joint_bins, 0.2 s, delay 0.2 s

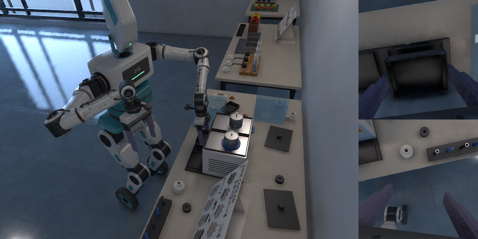R joints 103 64 -80 114 97 -103 56, 424 -300 1037, 15 -2 -99, -10 -100 0, 100. L joints 89 21 -111 87 84 -68 84, 504 93 783, 10 2 -99, -26 97 0, 109. Torso joints 334. Base. Camera 1040 -854 1809, -46 62 -63, 83 56 -6

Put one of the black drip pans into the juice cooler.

128 128 128 128 128 128 128 198 124 127 127 126 125 130 129 197 128 128 128 128
